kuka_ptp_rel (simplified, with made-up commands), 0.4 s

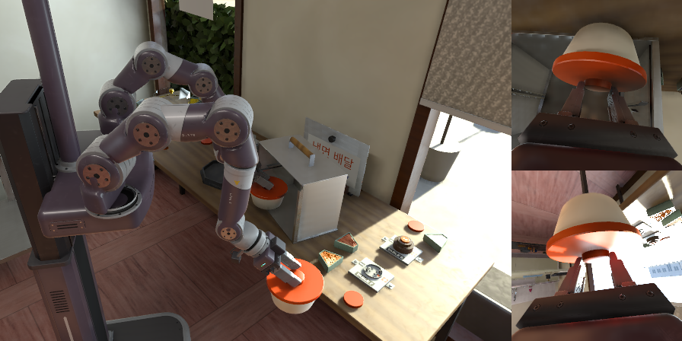R joints 18 48 22 116 0 -56 0, 494 -325 180, 72 -22 -65, 30 95 0, 45. L joints 2 43 59 71 0 -42 0, 557 201 111, 76 2 -65, -2 100 0, 44. Torso joints 828. Base. Camera 202 -1006 946, 21 82 -53, 97 -22 5

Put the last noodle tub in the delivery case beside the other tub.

R: PTP_REL {A1 0.05, A2 -0.05, A3 0.04, A4 0.08, A5 -0.05, A6 -0.09, A7 0.01}
R: GRIP(35.1)
L: PTP_REL {A1 1.58, A2 9.77, A3 -8.85, A4 -10.89, A5 0.15, A6 10.05, A7 0.15}
L: GRIP(34.2)
